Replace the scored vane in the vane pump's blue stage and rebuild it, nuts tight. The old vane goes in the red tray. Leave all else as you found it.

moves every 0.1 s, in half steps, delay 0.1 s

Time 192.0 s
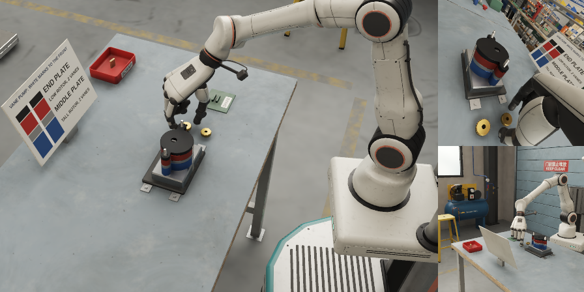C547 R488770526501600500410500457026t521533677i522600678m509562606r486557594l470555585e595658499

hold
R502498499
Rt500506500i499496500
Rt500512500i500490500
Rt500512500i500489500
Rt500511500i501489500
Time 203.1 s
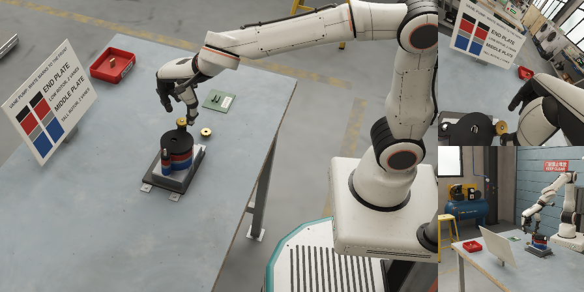C547 R481742507502600500429501570036t511522676i522599678m509562605r486557594l469555585e609653484

R472500460502496504500t515517500
R503504455502496504500t512522499
R539502459499494503500t503508499
R565496470499494503500t498499500
R570496490500494500500t497496500
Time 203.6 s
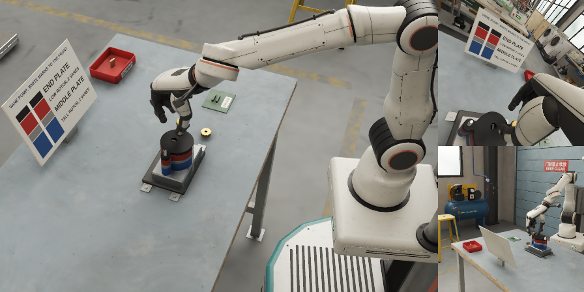C547 R481742496500600500425500567021t525538676i522600678m509562605r486557594l469555585e608653483

R563498506500494500500t497496500
R552500521499494498500i499498500
R551504537498496496500i498489499
R530506544498498496500i499481498
R495504545499496498500i501482498
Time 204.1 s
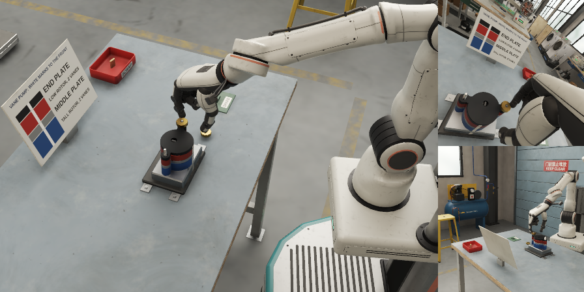C547 R495742500499600500422499562029t521533676i520606679m509562605r486557594l469555585e624652484

R457500538499496498500i500495499
R437500525499496498500i500502501
R433500507500494500500i500504501
R440498493501494502500
R453496477501494502500t502502500
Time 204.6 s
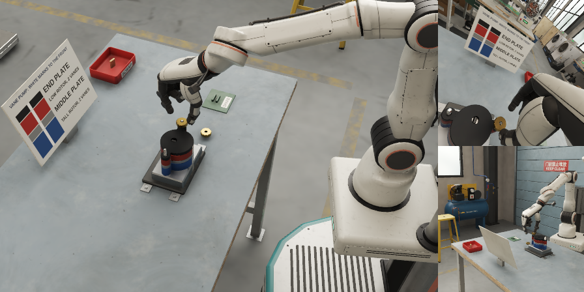C547 R483742507501600499419501558031t516528676i521599678m509562605r486557594l469555585e614653485

R458498462501496502500t509510500
R480500452502496504500t515517500
R509506455502496504500t514522499
R546502470499496503500t504508500
R569496484499494503500t498499500
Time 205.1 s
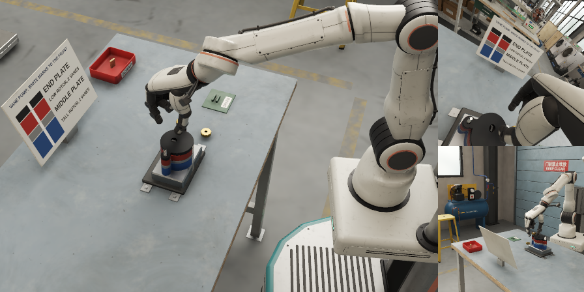C547 R479743496501600500416500554021t525538676i521599678m509562605r486557594l469555585e609653484

R572496500499494503500t496495501
R563498515500494500500t497496500
R547500530499494498500
R544504547498496496500i499489499
R523506549498498496500i500482498
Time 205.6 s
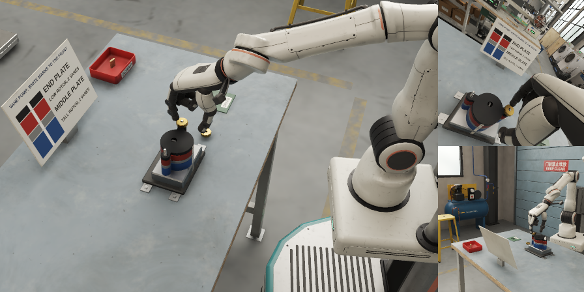C547 R493741499498600501412498548032t522534677i521613679m509562605r486557594l469555585e625652484

R488506542498496496500i501483498
R452500529501494497500i500495499
R432500514501496497500i500502500
R432500494500496500500i500504500
R444500480501494502500
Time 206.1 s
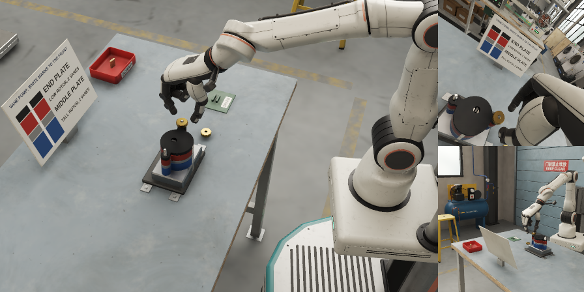C547 R484743507501600500410501544024t522534676i522597678m509562605r486557594l469555585e618652485

R464496483
Rt509509500i500501501
R491500495t514515500
Rt516518499
R493500494499502503500t518521499
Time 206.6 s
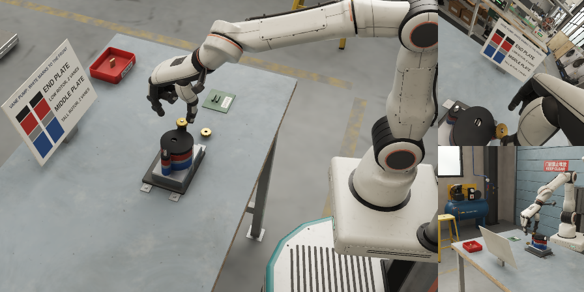C547 R479742505501600501409501541039t510520677i522600678m509562605r486557594l469555585e611653485

R487500479499500503500t520524498
R476500460499498503500t522526498
R486502452499498503500t524529497
R515506459501498502500t512527495
R553500475499496503500t495497501
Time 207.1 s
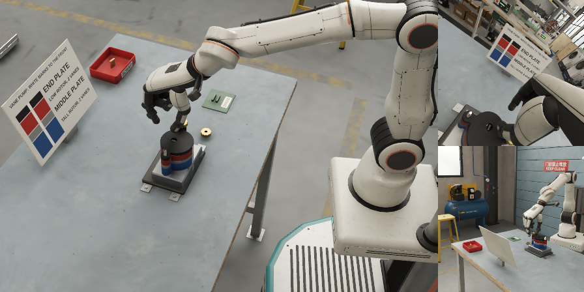C547 R477743497501600500408501539013t533546675i522600678m509562605r486557594l469555585e609653485

R572494495499494503500t489487503
R569498514500494500500t489486503
R558500525500494500500
R544500538499494498500
R535504552499496498500i498489498
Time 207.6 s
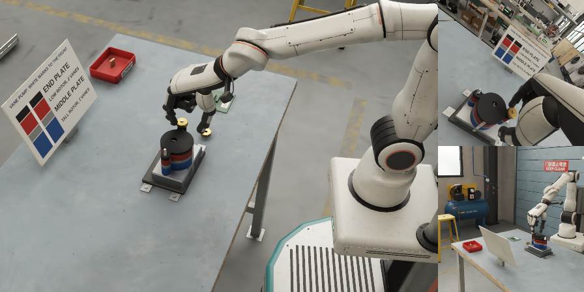C547 R492742498498600501406498533031t522534677i523613680m509562605r486557594l469555585e625652484

R512508549498498496500t499499500i499482498
R480506539498496496500i501484498
R448500522501494497500i501495499
R434500502i500502500
R435500484500496500500
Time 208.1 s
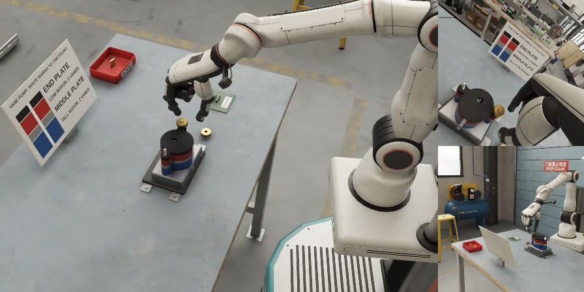C547 R487743507500600500404500529023t521533677i522595677m509562605r486557594l469555585e621652484

R449498472500494500500i499503501
R463496459501494502500
R474498448500494504500t509509499i500501500
R497500447t516516499
R524502459499496503500t517523499
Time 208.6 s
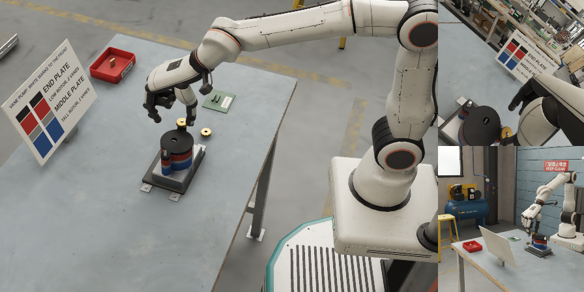C547 R478742498501600500403501523039t516520677i521599678m509562605r486557594l469555585e610653486

R552502484499494503500t506512498
R570498507499494503500t499500500
R569498525498496501500t496496501
R553498534499496498500t496495501
R536500543499494498500
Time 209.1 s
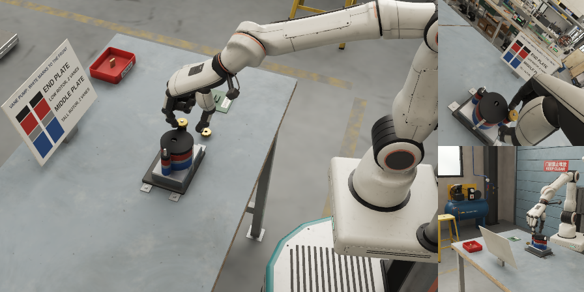C547 R491742497499600500402499518027t523535676i522606679m509562605r486557594l469555585e623652484

R526502556499494498500i499488499
R504506550498496496500i499481498
R474506535500496496500i501484498
R445500513501496497500i500496499
R433498490500494500500i500502501
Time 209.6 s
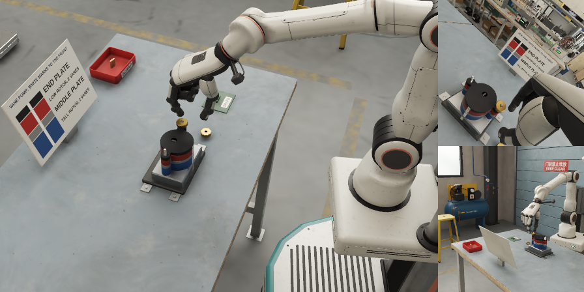C547 R490743508500600500401500513024t522533677i521595677m509562605r486557594l469555585e622652484

R440500471500494500500i500504501
R455500461500494500500
R471498453501496502500
R483500444499496503500t508509500i500501500
R506500447499496503500t515515500
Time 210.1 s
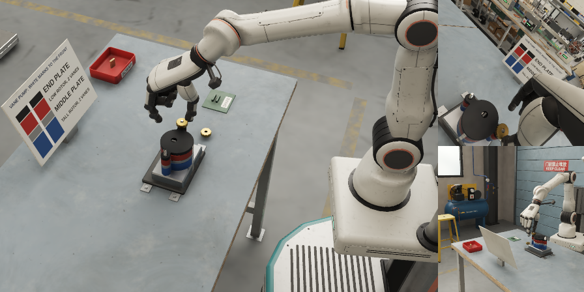C547 R478742501502600501400501507040t509518676i522599678m509562605r486557594l469555585e610653486

R532504462499496503500t516522499
R555502492499496503500t507514498
R569498519499494503500t499501500
R563498536498494501500t496496501
R547498543498494501500t496494501
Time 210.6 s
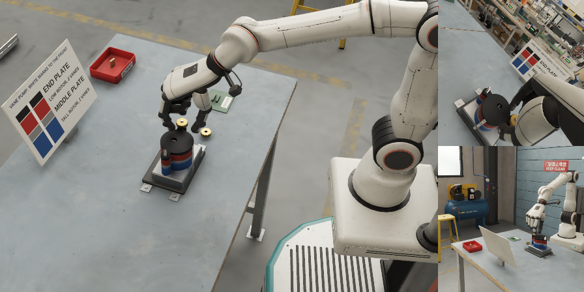C547 R490743497500600501400500502021t524538676i522600678m509562605r486557594l469555585e620652484

R526498550499494498500
R515502561501496497500i499488499
R495506550498496496500i499481498
R469504529499496498500i501484498
R444500502501494497500i500495499
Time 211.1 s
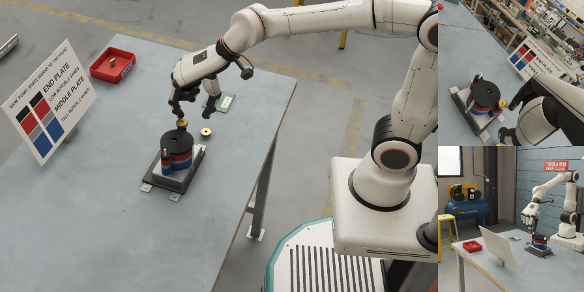C547 R492743509499600499400499497025t522533677i521598678m509562605r486557594l469555585e622652484

R436498477502494499500i500502500
R444500461500494500500i500504501
R463498455501496502500
R481498450499496503500i500502500
R495500441499496503500t507509500
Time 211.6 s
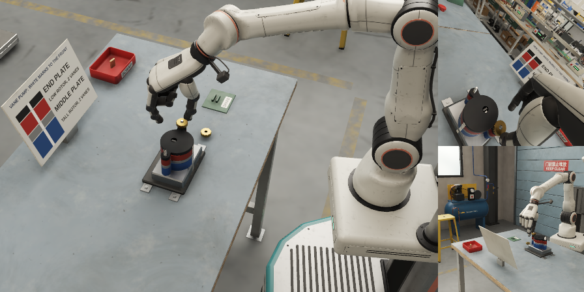C547 R479743502501600501400501491036t512523677i522599678m509562605r486557594l469555585e609653487

R517502449498496501500t515516500
R538504466497496503500t517522499
R555504501497494503500t507514498
R565498529498494501500t499500499
R556498546500494500500t496495500
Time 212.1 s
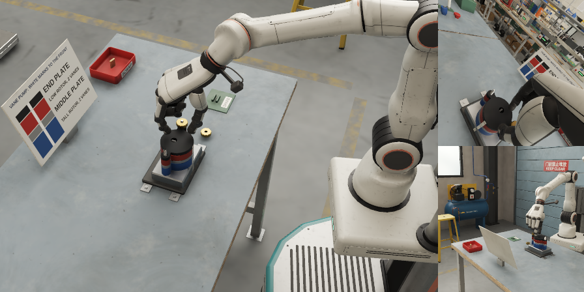C547 R487743495500600500401500485020t526539676i522600678m509562605r486557594l469555585e616652485

R539498551500496500500t496495501
R519498555499496498500
R505502563501494497500i499489499
R486506549i499482499
R464506522498496496500i500485499
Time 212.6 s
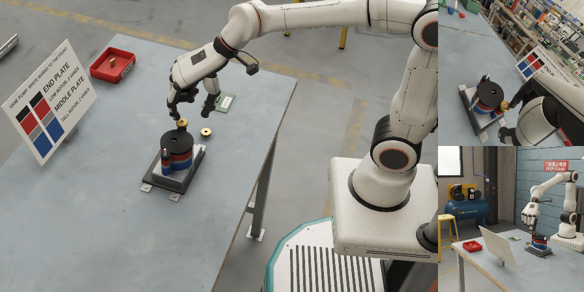C547 R492742508499600500402499480028t522534677i521604678m509562605r486557594l469555585e619652485

R447500492501494497500i500496500
R440498467502494499500i500502500
R454498452501496502500i500504500
R471498447501494502500
R490498446499494503500t501501500
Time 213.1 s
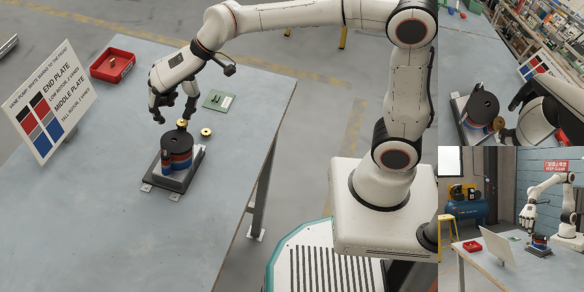C547 R479743503501600501403501475030t517529677i521599678m509562605r486557594l469555585e607654489

R505500441498496501500t508508499
R527502451496496502500t515514500
R545506472496496502500t517520499
R555506511499496503500t508513499
R558498540498496501500t499501500
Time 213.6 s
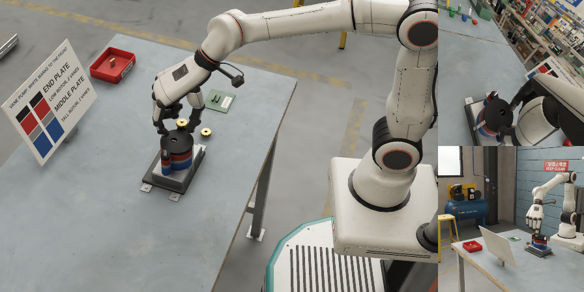C547 R485743493500600501405501470022t525537676i521599678m509562605r486557594l469555585e611653486

R547498554498494501500t496496501
R530498555497494499500
R515500541499496498500t498497500
R507502527i499490499
Ri499483498
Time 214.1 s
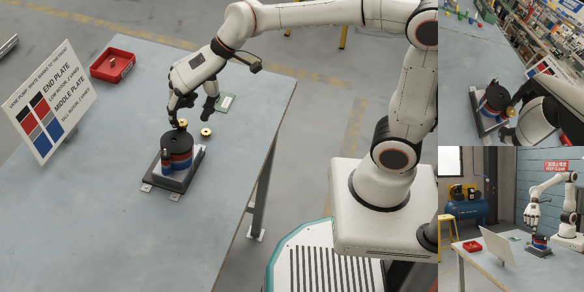C547 R493742503499600499406499465032t522534677i522614679m509562605r486557594l469555585e617652486

Ri500480498
R508506509i500477497
R509508511503502497500i501476497
R502512525503500497500i502479497
R493512544502496495500i502478496
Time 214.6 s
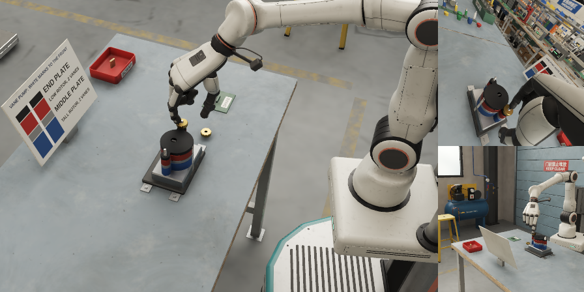C547 R492741505498600499406498465029t521533676i520606679m509562605r486557594l469555585e617652486

R475512539502496495500i502478496
R460510513500496496500i502484497
R468498470i499507502
R493492442i499514503
R506484452i499513502
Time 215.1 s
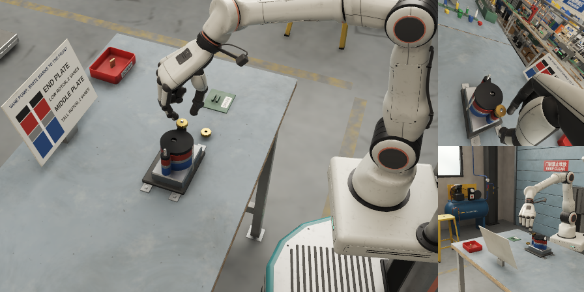C547 R485743506501600499408501461021t521533677i522590677m509562605r486557594l469555585e608654490

R506482482
R502488499
hold
hold
hold
R507482506
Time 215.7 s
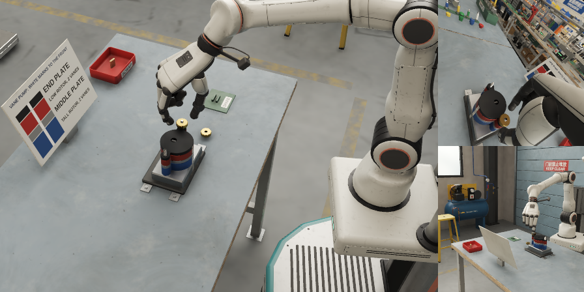C547 R486740501500600500408500462025t521533676i522599678m509562605r486557594l469555585e610653488

R513468514
R530468535501498502500
R547484554500494500500
R559498566500494500500
R559514566500494500500
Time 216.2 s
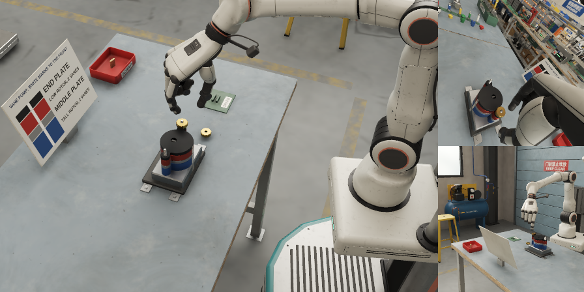C547 R492735508499600500408499460025t521533676i522599678m509562605r486557594l470555585e614653487

R545536550
R527556534501498497500
R514568518
R505572507
R503572501
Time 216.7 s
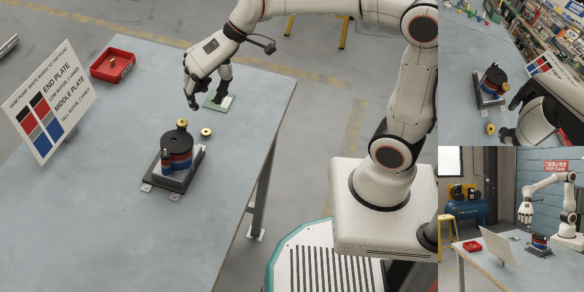C547 R502746520499600500410499457025t521533676i522599678m509562605r486557594l469555585e615652488

R502570499
R502558499
R502544499
R500524500
hold
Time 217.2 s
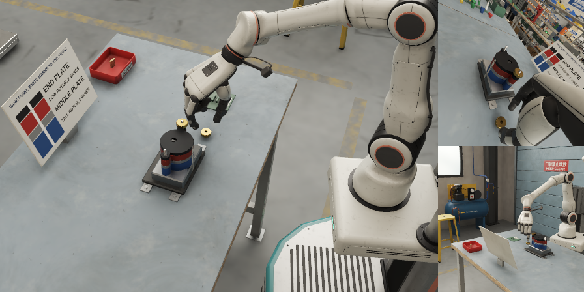C547 R502763520500600500410500457025t521533676i522599678m509562605r486557594l469555585e610653492

hold
hold
R503512501
R504526500
R504534500
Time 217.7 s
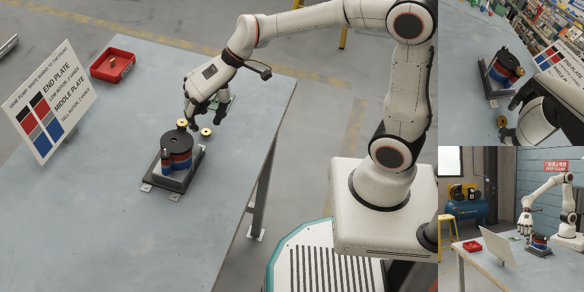C547 R502765520500600500410500457025t521533676i522599678m509562605r486557594l469555585e609653492

R502528499
R502516499
hold
hold
Rt500503500i500499500
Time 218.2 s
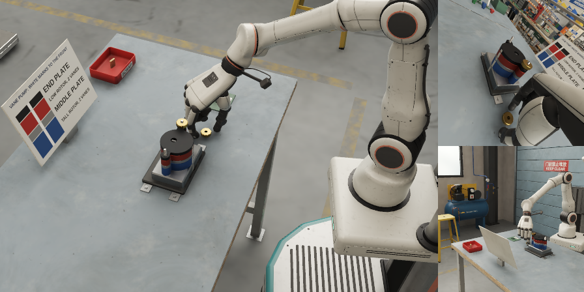C547 R502771520500600500410500457025t521533676i522599678m509562605r486557594l469555585e607654494

R500500500t500509500i500493500
Rt500512500i500490500
Rt500511500i500489500
Rt500509500i501489500
Rt500500499i500499499
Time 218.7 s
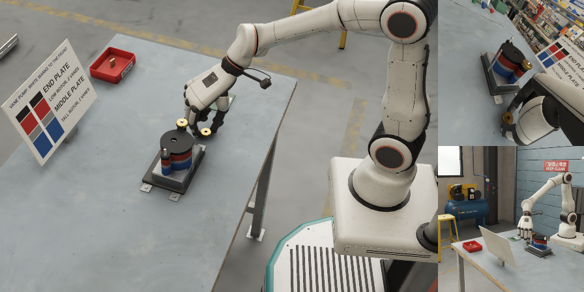C547 R502771520500600500410500457010t521544677i522590678m509562605r486557594l469555585e606654494

Rt501505497i501495497m500500496r500501496l501501497
Rt502511496i501491496m500499495r500500496l501501496
Rm500500495r500500496
Rm500500495r500500496l501501496
Ri501491498m500500495r500500496
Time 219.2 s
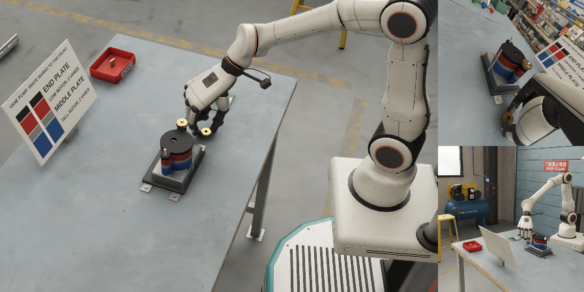C547 R502771520500600500410500457009t521545676i522589677m509562600r486557589l470557581e606654494

Rm500500496r500501496l500501497
Rm500500496r499501496l500501497
R502494499t501511497i501490497m500500496r499501496l500501497
R502476499m500500496r500501496l500501497
R503452501m500501496r500501497l500501497
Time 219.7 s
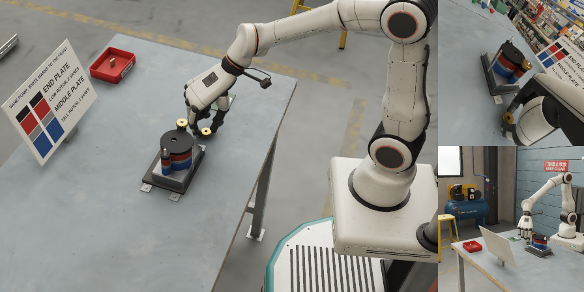C547 R502770520500600500410500457009t521545676i522589677m510562593r486558583l469559575e607654494

R502422499
R502402499m499502498r499502498
R498392494
R494394485
R480410463
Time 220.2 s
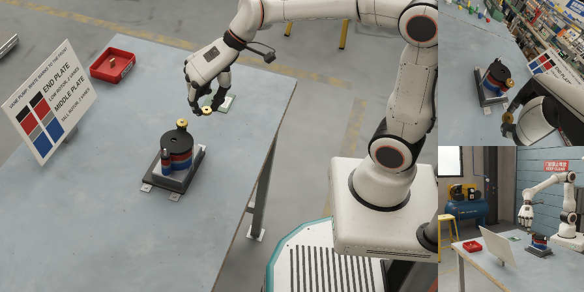C547 R502747520499600501410499457010t521545676i522589677m509564589r486560580l469559573e615653489

R468426440
R457454420
R452478414
R449490406
R449494406
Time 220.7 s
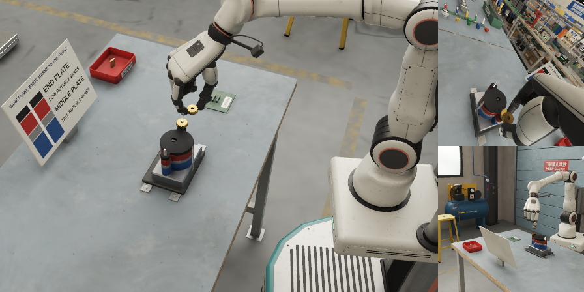C547 R491733501500600501410501457010t521545676i522589677m509564589r485560580l469559573e616652486

R450496408
R451498410
R460504426
R471512447
R485520470
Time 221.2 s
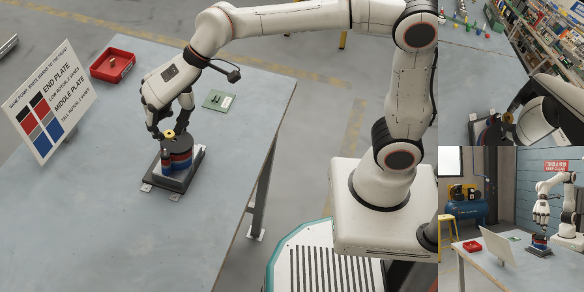C547 R478734478501600501410501457010t521545676i522589677m509564589r485560580l469559573e608653486

R495524487
R499516498
R503506501498500501500
hold
hold
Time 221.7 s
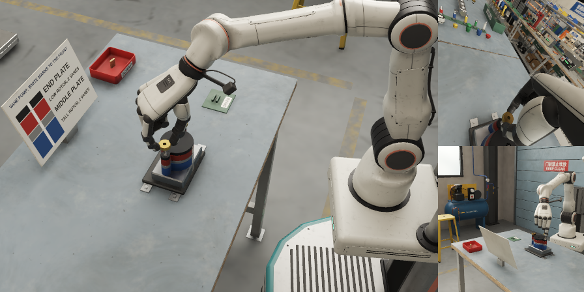C547 R477738475500600500410500457010t521545676i522589677m509564589r485560580l469559573e606654485

hold
R502500504
R504504505
R503508503
R503508501
R503508501t502510498r500501499
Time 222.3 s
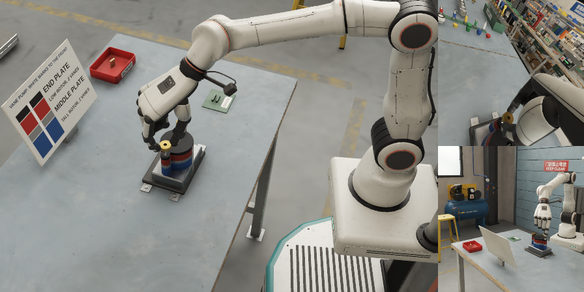C547 R477739475500600500410500457010t521545676i522589677m509564589r485560580l469559573e606654486

R503508501
R503510501
R503512501
R503510501
R503508501
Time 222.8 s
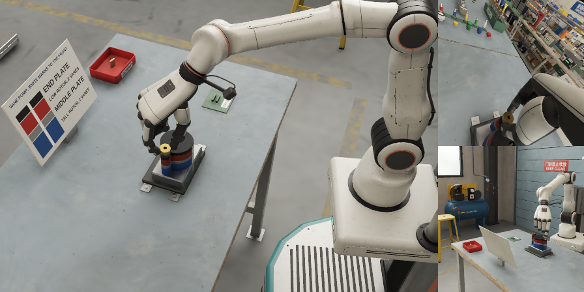C547 R477742475500600500410500457010t521545676i522590677m509564589r486561579l469559572e605654486

R503504501
hold
hold
R503500501500518500500
R503500501500538500500
R504500500500544500500
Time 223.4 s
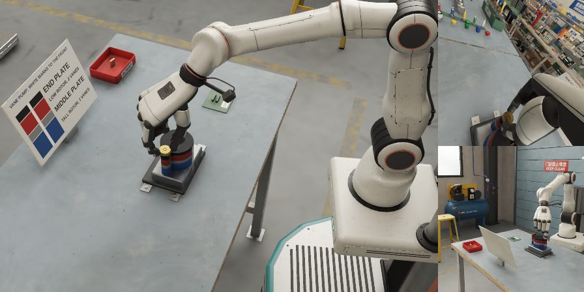C547 R477743476500600500408500462010t521545676i522590677m509564589r486561579l469559572e606654485

R504500500500546500500
R504500500502546499500
R502500499502546499500
R502500499503544501500
R503500501503544501500
